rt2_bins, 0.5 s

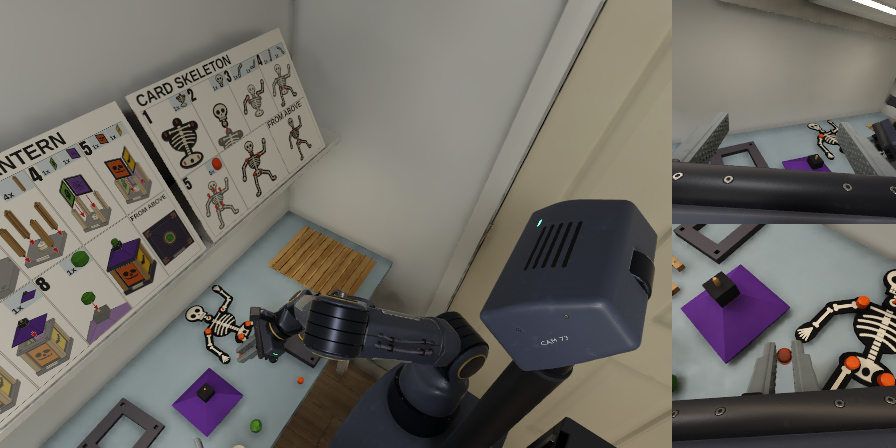R 480 19 63, 44 54 -72, 78 -63 0, 14. L 361 307 246, 92 -39 -7, -38 -92 6, 110. Base. Camera 68 346 1053, 36 -61 -70, -81 -58 10

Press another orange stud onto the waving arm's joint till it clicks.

0 187 96 130 130 128 70 255 128 128 128 128 128 128 0 128 128 128
